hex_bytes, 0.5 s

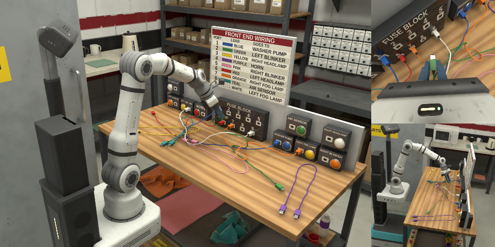R 167 613 1456, 54 83 12, 21 1 -98, 17. Base. Camera 748, 0 41 91, 100 0 0

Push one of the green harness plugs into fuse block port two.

81E5F8801A7D80143CFFF800800800
